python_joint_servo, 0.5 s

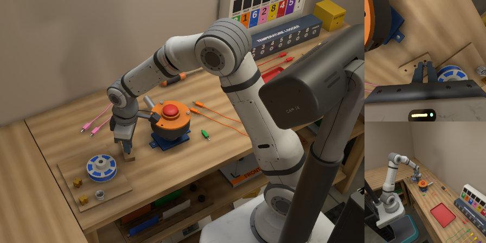R joints -27 28 110 0 41 -23, 505 228 900, 1 0 -100, -77 64 0, 10. Torso joints 469. Base. Camera -334 593 1920, 59 -39 -71, -53 -84 2
arm.servo_j([-0.474, 0.492, 1.920, 0.000, 0.719, -0.403])
arm.gripper.move(0.010)
torso.move(0.469)
base.move(0.000, 0.000, 0.000)

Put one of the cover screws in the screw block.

arm.servo_j([-0.472, 0.506, 1.926, 0.000, 0.699, -0.406])
arm.gripper.move(0.000)
